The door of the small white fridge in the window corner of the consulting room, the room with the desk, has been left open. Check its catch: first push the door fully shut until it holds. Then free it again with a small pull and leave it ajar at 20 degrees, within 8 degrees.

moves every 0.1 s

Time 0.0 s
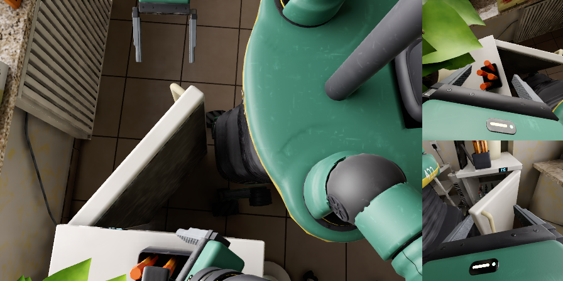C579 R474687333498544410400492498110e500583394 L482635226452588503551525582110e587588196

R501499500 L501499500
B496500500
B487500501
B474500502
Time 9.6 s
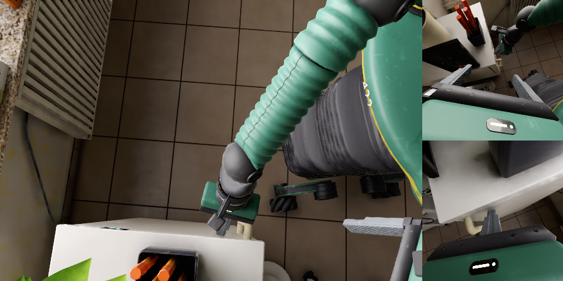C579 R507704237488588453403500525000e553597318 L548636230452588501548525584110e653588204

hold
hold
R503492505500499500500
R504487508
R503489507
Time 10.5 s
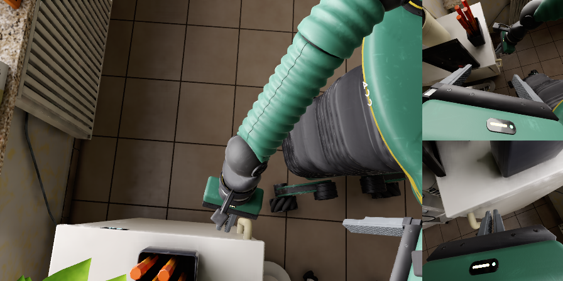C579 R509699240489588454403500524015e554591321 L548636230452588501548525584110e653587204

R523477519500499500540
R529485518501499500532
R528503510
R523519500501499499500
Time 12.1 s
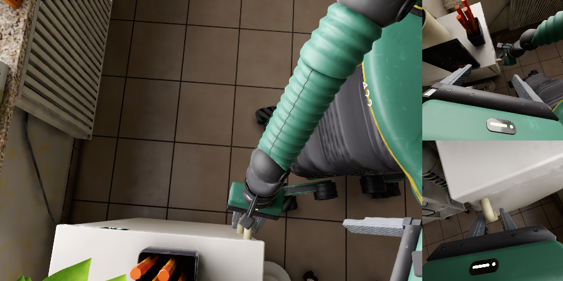C579 R522714239491589455402500521039e553597318 L548636230452588501548525584110e653587204

R501498501500500501461
hold
hold
hold
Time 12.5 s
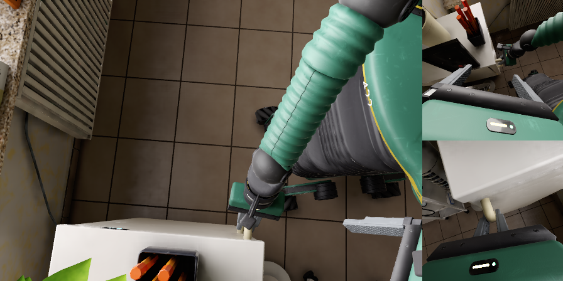C579 R522714239490589455402500521018e554597317 L548636230452588501548525584110e653587204

hold
hold
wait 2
R500498507500498500500
R500498514500496500500
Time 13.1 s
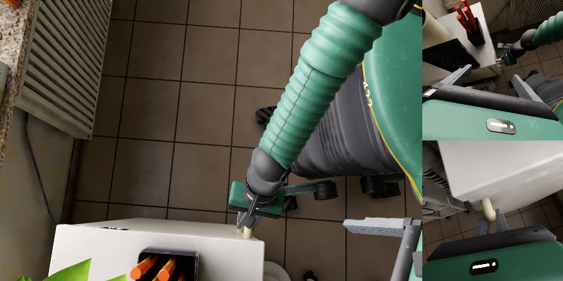C579 R522714240491589455402500519018e553597318 L548636230452588501548525584110e653587204

R500498522500494500500
R499498529500492500500
R498498536501491500500
R496498540501490500500
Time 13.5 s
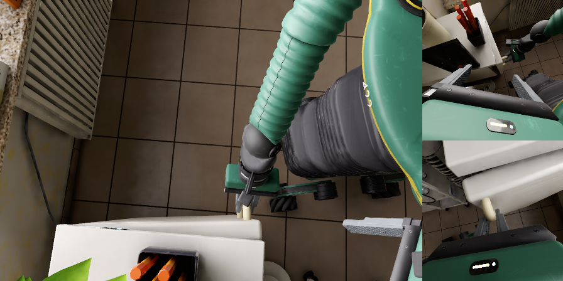C579 R521714251497589454400500507018e547595328 L548636230452588501548525584110e653587204

R494498541501490500500e483502539
R492498541501490500500e484504541
R492498538500490500500e488505536
R491498533500491500500e491506530
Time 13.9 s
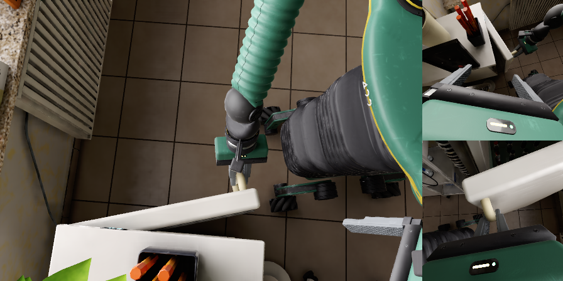C579 R518714268504589455400500491018e541596345 L548636230452588501548525584110e653587204

R493498525500493500500
R494498518500496500500
R497498510501498500500
hold
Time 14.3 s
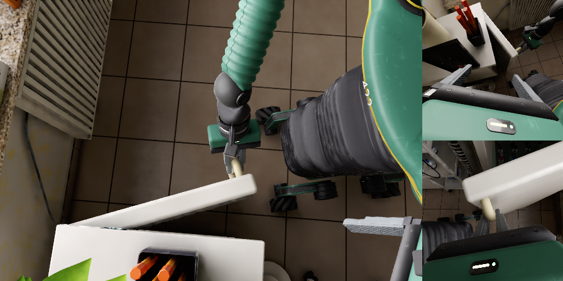C579 R516714274507589455401500485018e539598353 L548635230452588501548525584110e653588204

hold
R500498501500501500518
hold
hold
hold
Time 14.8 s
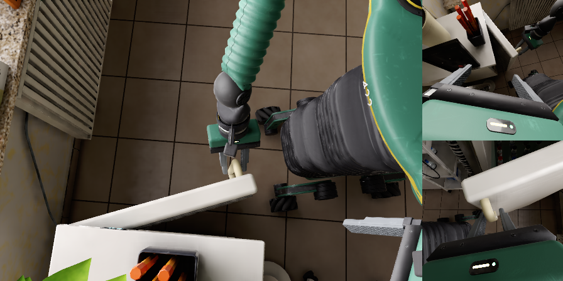C579 R515714274507589455401500485036e539598353 L548636230452588501548525584110e653588204

R501497502500500500540
R501491505500500500540
R500482509500500500540
R499472515500500500540
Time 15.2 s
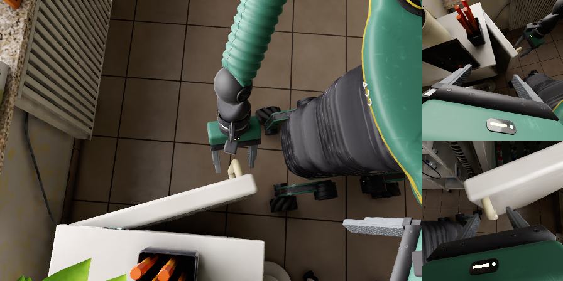C579 R515711275507589455401500486078e540595355 L548636230452588501548525584110e653588204

R498463519500500500532
R498456522
R497452524
R497452525e519475525
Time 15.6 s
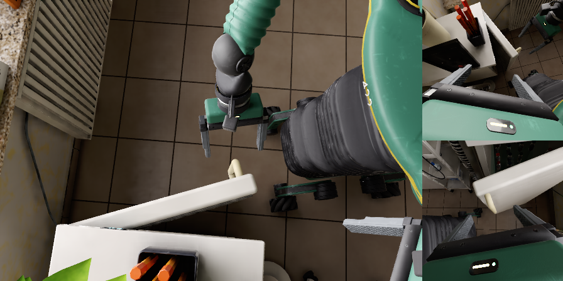C579 R514696283506589455401499486110e547583363 L548636230452588501548525584110e653588204

R498454524e519479523
R498463520
R499473514
R500485507
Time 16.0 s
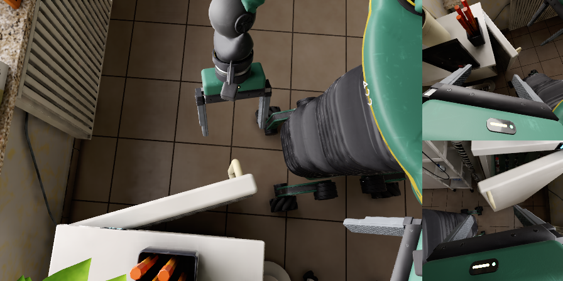C579 R513678292506589455401499486110e554576371 L548635230452588501548525584110e653588204

R500494503
hold
hold
hold
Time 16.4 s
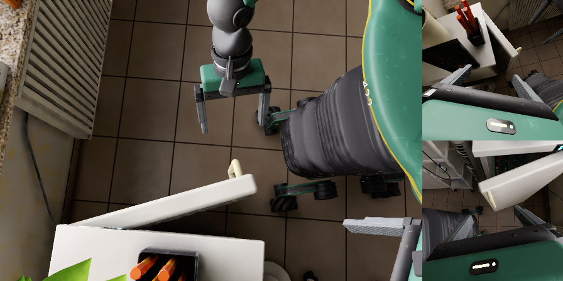C579 R513677292507589455401500486110e554575371 L548636230452588501548525584110e653588204

hold
hold
hold
hold
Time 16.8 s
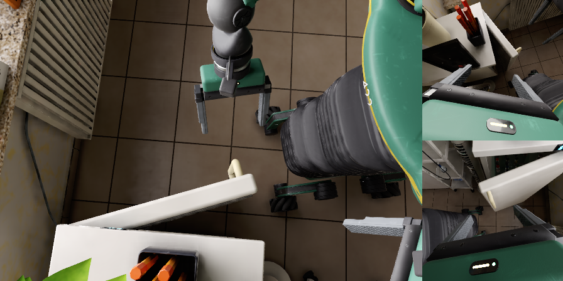C579 R513677292507589455401500486110e554575371 L548636230452588501548525584110e653588204

hold
hold
hold
hold
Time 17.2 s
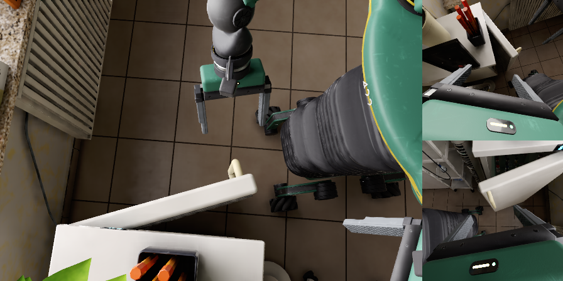C579 R513677292507589455401500486110e554575371 L548636230452588501548525584110e653588204

done
